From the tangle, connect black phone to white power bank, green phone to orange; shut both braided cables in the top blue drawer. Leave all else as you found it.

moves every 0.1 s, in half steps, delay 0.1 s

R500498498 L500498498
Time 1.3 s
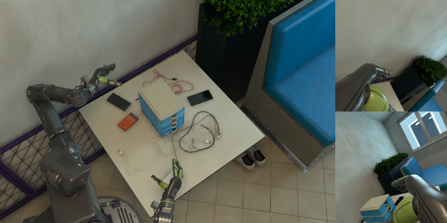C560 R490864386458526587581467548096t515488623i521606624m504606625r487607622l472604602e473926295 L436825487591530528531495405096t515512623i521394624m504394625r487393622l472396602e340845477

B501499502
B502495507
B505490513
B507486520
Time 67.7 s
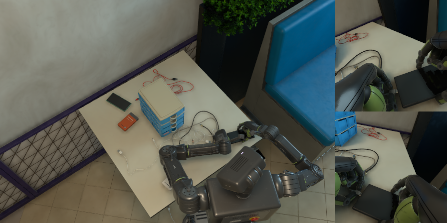C560 R599950469459591489473499596045t517505624i515585625m507545563r490543556l478542551e677927398 L578953463535593513534500406001t516465606i518444609m507455563r490457556l478458551e494910421

R486508494 L516498500
L516498500500504500500
R484508492 L516498500500506498500
L514498500
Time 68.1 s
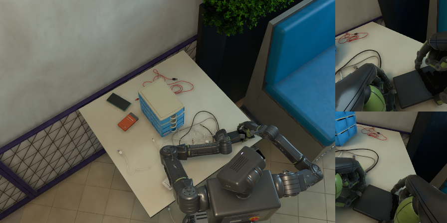C560 R598950469460591489473499596045t516505624i515585625m507545563r490543556l478542551e677927398 L579953463535593513534500406000t514465606i518444609m507455563r490457556l478458551e495910421

L512498500500500500500
L512498500502498500500
Rt505538494 L512498500502498498500
L512498500500498498500
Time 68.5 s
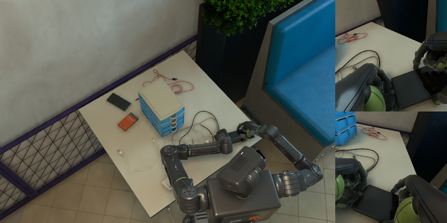C560 R598950469460591489473499596045t515505624i514585625m507545563r490543556l478542551e676927398 L580953463535593513534500406000t514465606i518444609m507455563r490457556l478458551e496910421

hold
hold
R488508494 L506498498
R492508494 L500498498
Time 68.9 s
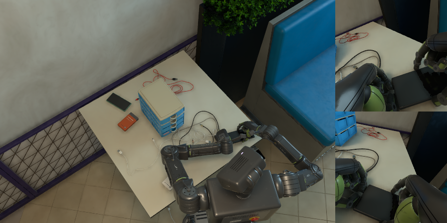C560 R598950469460591489473499596045t515505624i514585625m507545563r490543556l478542551e676927398 L580953463535593514536500407000t514465606i518444609m507455563r490457556l478458551e497911421

R496508496 L496500496
R498508496 L492500496
R498506496 L492500496
L492500496t506484491i504516489m500499499
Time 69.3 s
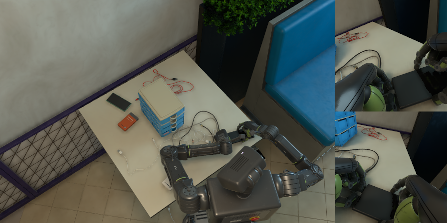C560 R598951469459591489472499596045t518505624i516585626m507545563r490543556l478542551e677927398 L580952463535593514535500406000t514465606i518444609m507455563r490457556l478458551e495911421

R500506498t503539493i502463492
Lt506482489i504518487
Lt505482490i504517488
Lt504484491i503515489
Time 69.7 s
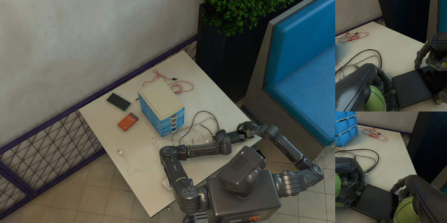C560 R598951469459590489472499596045t519505624i516585626m507545563r490543556l478542551e677927398 L579953463535593513535500406001t516465607i518444609m507455562r490457556l478458551e495911420

Rt501530497i501472496 Lt503488494i502512493
R500498500t500510500i500490500 L498498498t501496498i501504498
R500492500t500499500i500501500 L500496498t499501500i499499500
Rt500497500i500503500 Lt499504500i498497500
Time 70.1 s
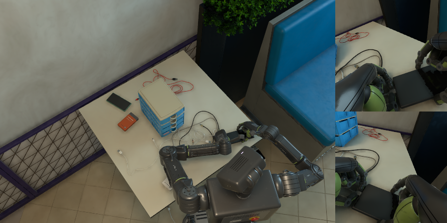C560 R598950469459590489472499596045t519504624i515585625m507545563r490543556l478542551e677927398 L578953463535593513535500406001t517465607i521444609m507454562r490457556l478458551e494911420

Rt500496500i500505500 Lt500506500i499495500
Rt498488500i500515500m500499505r500498503l501498502 Lt500509500i498489499m500501505r500502504l500502504
Rt497491500i500512500m500498507r500499503l500499503 Lt501504500i498492499m500501506r500501504l500501503
Rt497495500i500506499m500498508r500498507l501498505 Lm500502508r500502507l501502506
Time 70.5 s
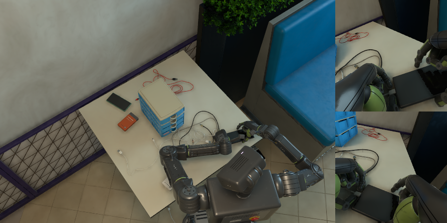C560 R598950469459591489472499596056t519498624i515593626m507544564r490543557l478542552e677927398 L579952463535593513535500406009t516471607i519439609m507455563r490457556l478458551e495911420

Rt498501500m500500506r500500504l500499503 Lm499501507r500500504l500500503
Rm500501504r500499503l500500502 Lr500500504l500500503
R498494498m500501503r500500502l500500502 L500496498i500501500m500500503r500500502l500500502
R498480498t499501500r500500502 L500486498m500500502r500500502
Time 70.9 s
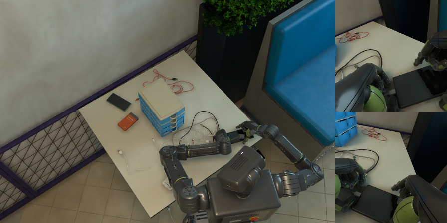C560 R598950469459591489472499596061t516493624i515595627m507543572r490541562l478540556e677927398 L579952463535593513535500406012t517472607i517434608m506457572r490459563l478460557e495911420

R502462500r500500502 L498474498
R508448500r500500502l500500502 L494464498r500500501l501500501e494478510
R510442502 L490458498r500501501
R506462500r500499501 L490448498
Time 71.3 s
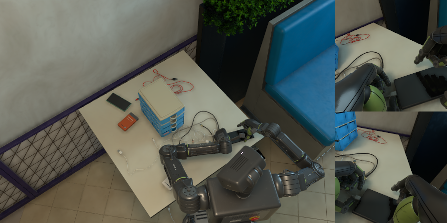C560 R599943469459591489472499596060t515494624i515595627m507543574r490541565l478540558e678924400 L579948462535593513535500406012t517472607i517434608m506457574r490459565l478460558e494909422

R502486498l501499501 L492446496r500501501l500501501
R500496498 L494464496
hold
hold
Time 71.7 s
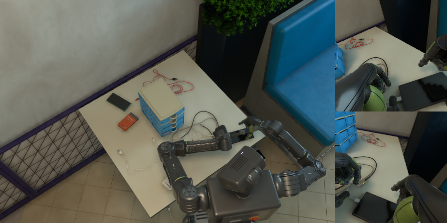C560 R600939469459591489472499596060t515494624i515595627m507543574r490540566l479539560e679922402 L577939462535593513535500406012t517472607i517434608m506457574r490460566l479461559e493905423

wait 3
R496498498
hold
hold
R498496498
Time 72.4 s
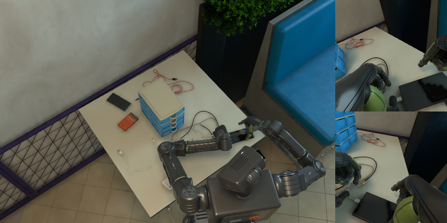C560 R600939470459591489472499596060t515494624i515595627m507543574r490540566l479539560e679922402 L577939462535593513535500406012t517472607i517434608m506457574r490460566l478461560e493905423

hold
hold
B498503496
B494509488
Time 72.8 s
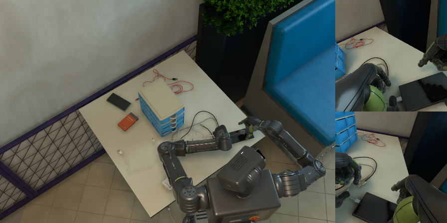C560 R600938469459591489472499596060t515494624i515595627m507543574r490540566l479539560e679922402 L577939462535593513535500406012t517472607i517434608m506457574r490460566l478461560e493905423

B490515480
B486522472
B482528464
L498496498 B478534456
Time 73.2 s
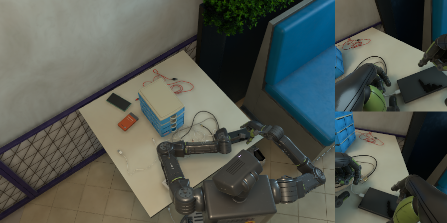C560 R601938463458591491477499597060t515494624i515595627m507543574r490540566l479539560e676922392 L578939457536593511530500405012t517472607i517434608m506457574r490460566l478461560e491904423

B475539449
B472544443
B470549437
B468553432
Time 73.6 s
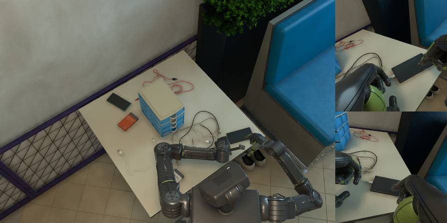C560 R602938443458591499494499600060t515494624i515595627m507543574r490540566l479539560e666922364 L578938441537593505513500401012t517472607i517434608m506457574r490460566l478461560e488904422

B467556428
B465559425
B464561423
B463562421
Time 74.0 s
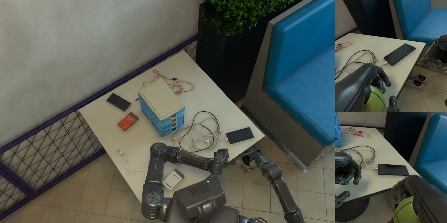C560 R599938421458591507513499599060t515494624i515595627m507543574r490540566l479539560e644922328 L575938423537593498494500400012t517472607i517434608m506457574r490460566l478461560e482904422

B463562420
B463562421
B464561422
B465560424
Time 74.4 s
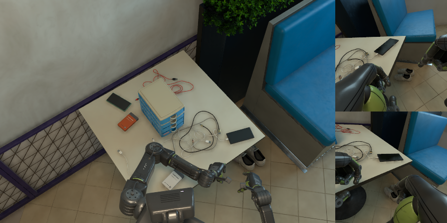C560 R588938391462591518539499592060t515494624i515595627m507543574r490540566l479539560e611922293 L565938400536593488468500405012t517472607i517434608m506457574r490460566l478461560e476904423

B466557427
B468554431
B470550436
B472546441
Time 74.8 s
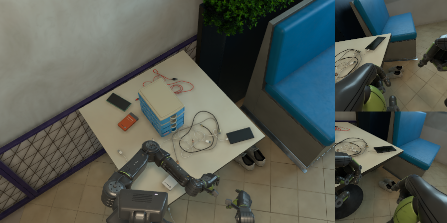C560 R573938371466591525558499582060t515494624i515595627m507543574r490540566l479539560e574922269 L553938384532593481449500414012t517472607i517434608m506457574r490460566l478461560e471904425

B474541447
B477535454
B481529462
B485524469
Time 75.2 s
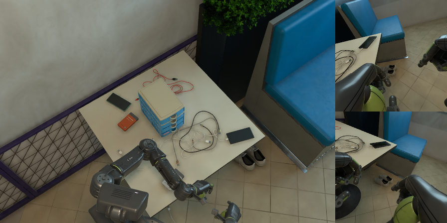C560 R560938358471591530570499572060t515494624i515595627m507543574r490540566l479539560e544922257 L542938375529593476436500423012t517472607i517434608m506457574r490460566l478461560e468904428

B489518477
B492511485
hold
hold
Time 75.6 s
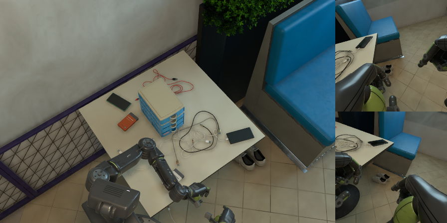C560 R555938354472591532574499567060t515494624i515595627m507543574r490540566l479539560e530922253 L538938371528593474432500427012t517472607i517434608m506457574r490460566l478461560e466904429

hold
hold
hold
hold
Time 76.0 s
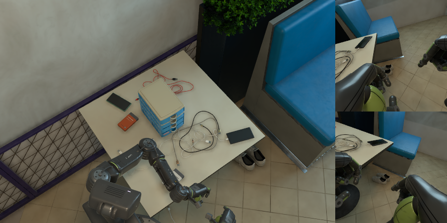C560 R555939354472591532574499567060t515494624i515595627m507543574r490540566l479539560e530922253 L538939371527593475432500427012t517472607i517434608m506457574r490460566l478461560e466904429

L500482538502492492500t500502500i500498500
L504468578504484484500
L504460596506480480500
L502462594506482478500e458482540
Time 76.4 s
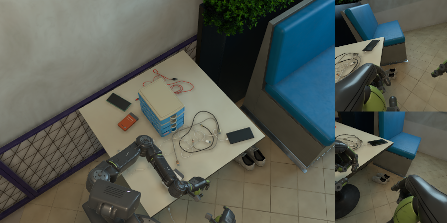C560 R555938354472591532574499567060t515494624i515595627m507543574r490540566l479539560e530922253 L539935379534591478436505423014t517473606i517433608m506457574r490460566l478461560e463903433

L504462590506482478500e458482538
L504462590506480480500e460486532
L504468592506480484500e462488528
L504476594504482488500e462488526
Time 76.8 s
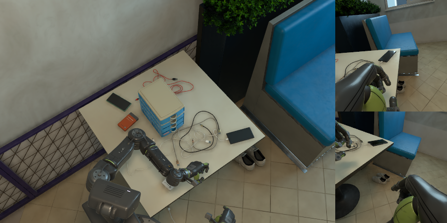C560 R555938354472591532574499567060t515494624i515595627m507543574r490540566l479539560e530922253 L541926402552585489451518415014t517474607i517432608m506457574r490460566l478461560e453900441

L506488594502484494500e466492520
L508500592500484500500e472492516
L508516592496484510500e482488512
L508524592492486516500e488486510
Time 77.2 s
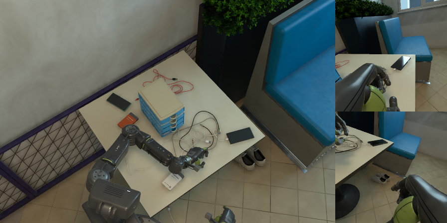C560 R555938354472591532574499567060t515494624i515595627m507543574r490540566l479539560e530922253 L543925419555583495461521410014t517474607i517432608m506457574r490460566l478461560e446898446

L508530592492486520500
L508532594492486520500
L510534594492486522500
L508536590492486520500
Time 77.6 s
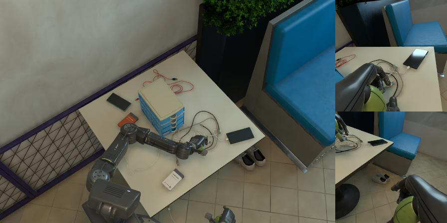C560 R555938354472591532574499567060t515494624i515595627m507543574r490540566l479539560e530922253 L545931440544590495469510406014t517474607i517432608m506457574r490460566l478461560e445896447

L508538576492488518500
L504540560494492514500
L502544536498496508500e512504492
L498546516
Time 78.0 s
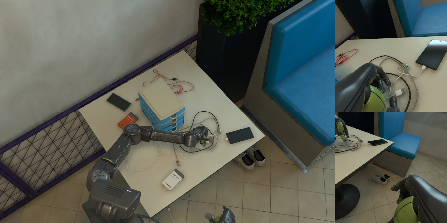C560 R555938354472591532574499567060t515494624i515595627m507543574r490540566l479539560e530922253 L547941457531595492476500403014t517474607i517432608m506457574r490460566l478461560e449896445

L498528504
L498510498
hold
hold
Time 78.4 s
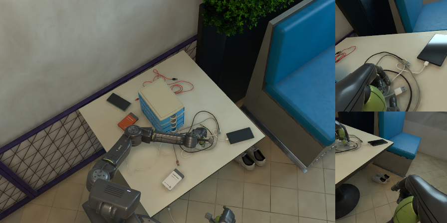C560 R555938354472591532574499567060t515494624i515595627m507543574r490540566l479539560e530922253 L547947458530595493476500403014t517474607i517432608m506457574r490460566l478461560e450897444

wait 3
L500496498
hold
L498496500
hold
hold
R496498502
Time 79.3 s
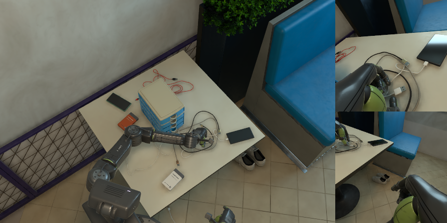C560 R555938354472591532574499567060t515494624i515595627m507543574r490540566l479539560e530922253 L548947458530595493476500403014t517474607i517432608m506457574r490460566l478461560e450897444

R490494510504500504500
R480488524510500510500e504502508
R466480540518500518500e506500512
R452472554526500528500e508502518
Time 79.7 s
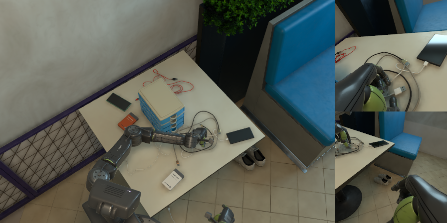C560 R554938356470589534574499567060t515494624i515595627m507543574r490540566l479539560e530923254 L548947458530595493476500403014t517474607i517432608m506457574r490460566l478461560e450897444

R438460566532500538500e510504524
R424448574534500550500e512504530
R414434578536500560500e514504536
R406422578538498570500e514504540
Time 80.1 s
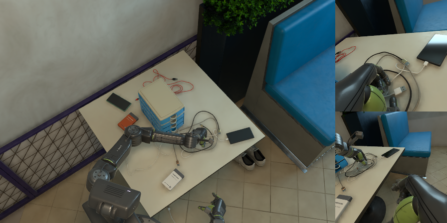C560 R540929371447568552573505568060t515494624i515595627m507543574r490540566l479539560e532923259 L547947458530595493476500403014t517474607i517432608m506457574r490460566l478461560e450897444

R400410574536496582500e516502544
R400398568532494594500e518498550
R406392560524490602500e518496554
R414392550516486610500e518492556
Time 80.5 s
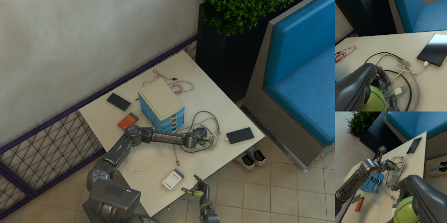C560 R518908387422513561562529573060t515494624i515595627m507543574r490540566l479539560e536924268 L547947458530595493476500403014t517474607i517432608m506457574r490460566l478461560e450897444

R424398544508484616500e518490558
R438410540498482620500e518486560
R450424538490478622500e518482562
R460442540482476622500e518478562
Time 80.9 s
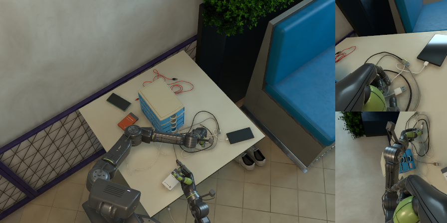C560 R503884397435445552514559580060t515494624i515595627m507543574r490540566l479539560e540921281 L547947458530595493477500403014t517474607i517432608m506457574r490460566l478461560e450897444

R468466542472476618500
R474488544466476612500
R476510544462480608500e508474558
R478532544458484600500e512464554
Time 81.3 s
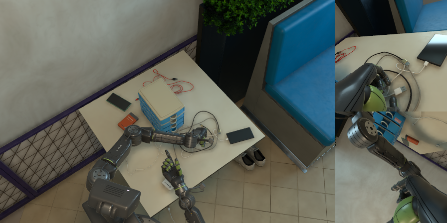C560 R498876405482420557455558567060t515494624i515595627m507543574r490540566l479539560e543916294 L547947458530595493476500403014t517474607i517432608m506457574r490460566l478461560e450897444

R478548540456488592500e512462550
R480560534456492584500e506466548
R482566526458498576500e506466542
R486568518460502566500e504466538
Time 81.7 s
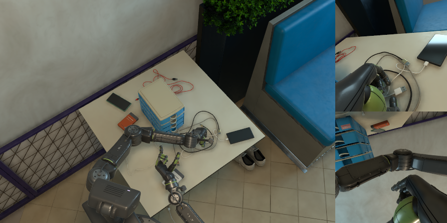C560 R495887417530451582414523546060t515494624i515595627m507543574r490540566l479539560e545909305 L547947458530595493477500403014t517474607i517432608m506457574r490460566l478461560e450897444

R490568510462506556500e504466534
R492562504468508548500e502472528
R494554498474510538500e500478524
R496544496478510528500e500480520
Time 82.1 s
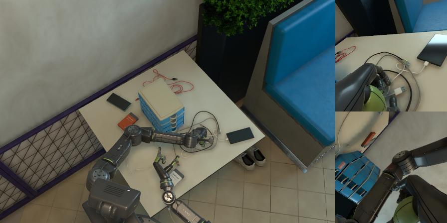C560 R494904420547492588412497547060t515494624i515595627m507543574r490540566l479539560e545903312 L547947458530595493476500403014t517474607i517432608m506457574r490460566l478461560e450897444

R498534496484508520500e502484514
R500518496490504514500e502488508
R500508496
hold
